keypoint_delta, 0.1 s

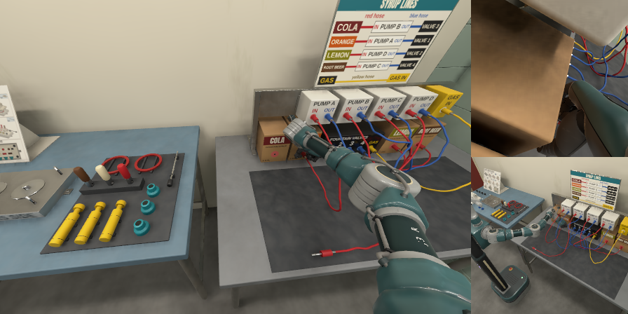R 323 530 601, -1 98 21, 100 -1 7, 18, tips 17 24 107, 17 69 108, 6 44 72, -10 40 64, -21 39 58. Base. Head -6 41. Camera 566, 0 66 75, 100 0 0

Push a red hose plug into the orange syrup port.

R503477474504500501495500500t500501500i500500500m500499501r500500502l500500500 B500500500 E500500
